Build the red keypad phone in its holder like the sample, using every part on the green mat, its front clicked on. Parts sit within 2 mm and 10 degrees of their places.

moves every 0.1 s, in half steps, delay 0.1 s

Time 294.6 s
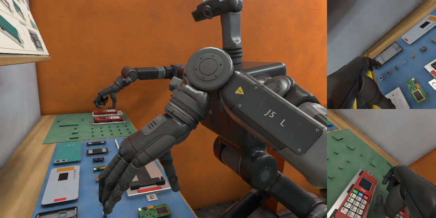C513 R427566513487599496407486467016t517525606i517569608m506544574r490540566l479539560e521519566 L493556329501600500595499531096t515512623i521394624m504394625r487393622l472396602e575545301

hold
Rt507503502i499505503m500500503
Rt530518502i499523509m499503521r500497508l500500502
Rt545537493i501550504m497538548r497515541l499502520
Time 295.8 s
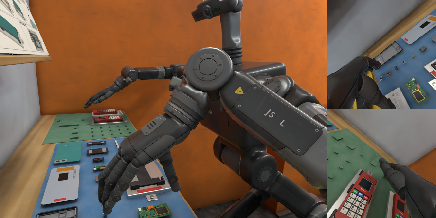C513 R427566513487599496407486467003t556592583i518611622m503608625r484616617l460609597e521519566 L493556329501600500595499531096t515512623i521394624m504394625r487393622l472396602e575545301

Rt469456499i499440504m503435454r506424455l517430474
Rt475468494i501469497m502477463r505464453l511456457
Rt483480494i500489498l506488471
Rm500499494r500499493l503499490
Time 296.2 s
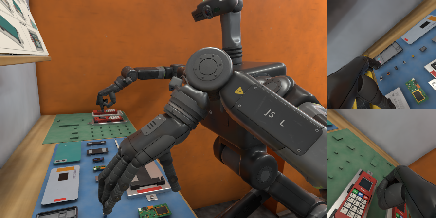C513 R427566513487599496407486467000t525548582i517553626m506544579r490540571l477538564e521519566 L493556329501600500595499531096t515512623i521394624m504394625r487393622l472396602e575545301

Ri500496499m500500496r500500495l501500495
R506500492498500506500i501495498
R514502482495500511500i501496499
R523508473495500517500
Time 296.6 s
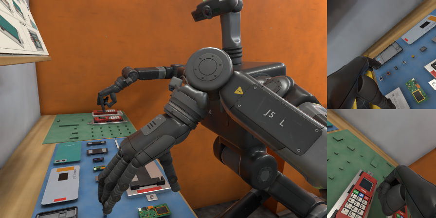C513 R428566511483598494407482467000t522544581i517548625m506544575r490540566l478538560e523518566 L493556329501600500595499531096t515512623i521394624m504394625r487393622l472396602e575545301

R527512468492500523500i500499500
R523516473491500520500
R515516485494500515500
R505514493
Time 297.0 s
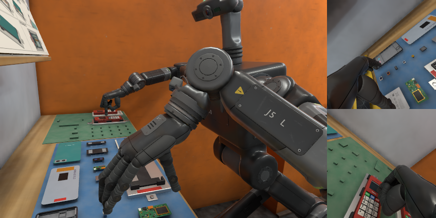C513 R431568506471595490410469468000t522544581i517548625m506544575r490540566l478538560e527517567 L493556329501600500595499531096t515512623i521394624m504394625r487393622l472396602e575545301

R501512498
R501512498
R504512500
R504514500
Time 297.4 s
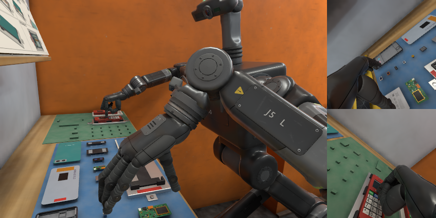C513 R432571505469594489411467468000t522544581i517548625m506544575r490540566l478538560e528517567 L493556329501600500595499531096t515512623i521394624m504394625r487393622l472396602e575545301

R504518502
R502524501
R501526503
R501528503
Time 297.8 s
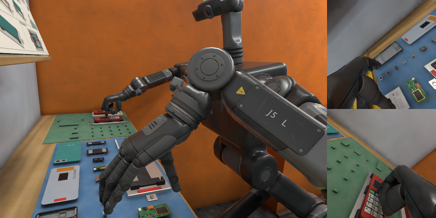C513 R432572505468594489412466468000t522544581i517550625m506544575r490540566l478538560e528517567 L493556329500600500595500531096t515512623i521394624m504394625r487393622l472396602e575545301

R501526503i501497499
Ri501496499
hold
Ri501494498
R499524502
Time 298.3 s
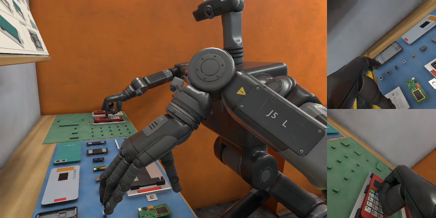C513 R432572505467594489412465468000t522544581i517550625m506544575r490540566l478538560e528517567 L493556329500600500595500531096t515512623i521394624m504394625r487393622l472396602e575545301

R499514502
R500506500
R498498499
R498490499i500495498
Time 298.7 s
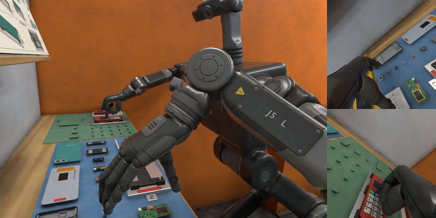C513 R432572505469594489411467468000t522544581i517548625m506544575r490540566l478538560e528517567 L493556329501600500595499531096t515512623i521394624m504394625r487393622l472396602e575545301

R500484500
R500478500502500501500i500498499
R501474498509500504500i500501500
R502468496517500505500
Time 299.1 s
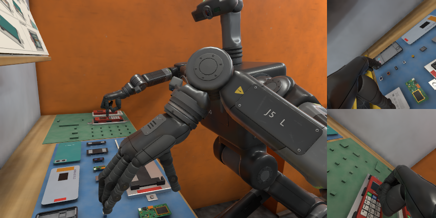C513 R432569506469595490411468468000t521544580i518544623m506544575r490540566l478538560e528516567 L493555329501600500595499531096t515512623i521394624m504394625r487393622l472396602e575545301

R504458491527500509500
R507450488532500512500i500502501
R512446481538500514500
R514454478536500513500
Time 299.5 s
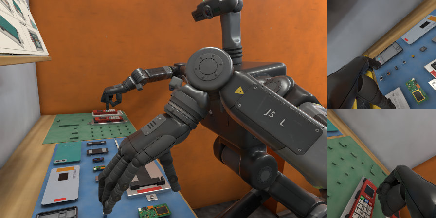C513 R433558504461591512414469461000t521544581i518546624m506544575r490540566l478538560e525517567 L493555329501600500595499531096t515512623i521394624m504394625r487393622l472396602e575545301

R515472476528500510500i499502501
R513488480519500506500
hold
R503500497
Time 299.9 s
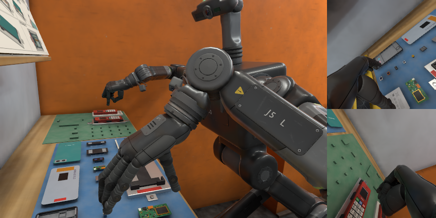C513 R435554501456586525415470456000t522544581i517547624m506544575r490540566l478538560e520519566 L493556329501600500595499531096t515512623i521394624m504394625r487393622l472396602e575545301

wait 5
R498500499
hold
hold
hold
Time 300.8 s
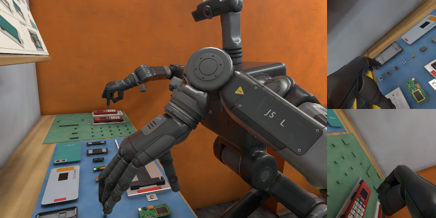C513 R435555501457587525415470456000t522544581i517547624m506544575r490540566l478538560e520519566 L493556329501600500595499531096t515512623i521394624m504394625r487393622l472396602e575545301

Ri500502501
Rt499500511i499513503m500500506r500499502
Rt497490531i497532504m499506525r500499518l501498509
Rt495464541i501547501m498531544r498515543l500504532
Rt495448529i503543497m498555541r497547551l496533547
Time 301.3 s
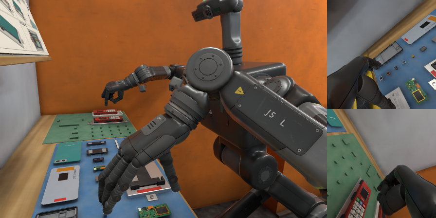C513 R435555501457587525415470456000t520543595i516562628m506544585r490538572l478537562e520519566 L493556329501600500595499531096t515512623i521394624m504394625r487393622l472396602e575545301

Rt497456511i506527496m499549522r497560533l496566530
Rm500531504r500544510l496554509
Rt500492498i502503499m500514499r501520499l497528496
Rt500497499r500511498l499509497
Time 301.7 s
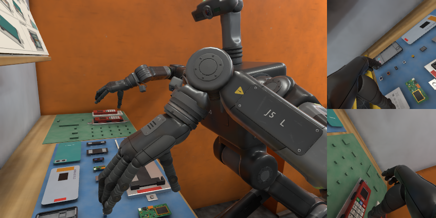C513 R435555500457587525415470456096t515490624i521604625m504602626r487598623l473597606e520519566 L493556329501600500595499531096t515512623i521394624m504394625r487393622l472396602e575545301

Rl499505498
Rl499504498
hold
hold
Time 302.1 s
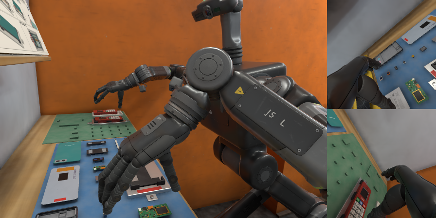C513 R435555500457587525415470456096t515488623i521604625m504607625r487606621l472604603e520519566 L493556329501600500595499531096t515512623i521394624m504394625r487393622l472396602e575545301

hold
hold
hold
hold
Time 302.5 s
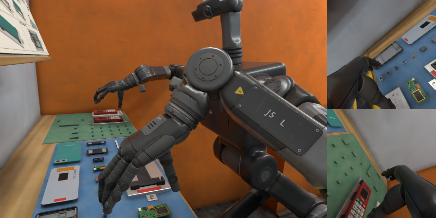C513 R435555500457587525415470456096t515488623i521604625m504607625r487606621l472605602e520519566 L493556329501600500595499531096t515512623i521394624m504394625r487393622l472396602e575545301

hold
hold
hold
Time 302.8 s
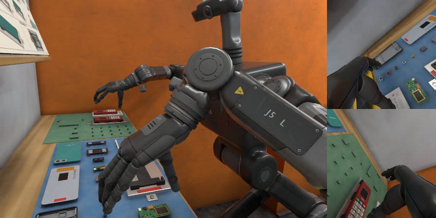C513 R435555501457587525415470456096t515488623i521604625m504607625r487606621l472605602e520519566 L493556329501600500595499531096t515512623i521394624m504394625r487393622l472396602e575545301

hold
hold
hold
hold
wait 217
done
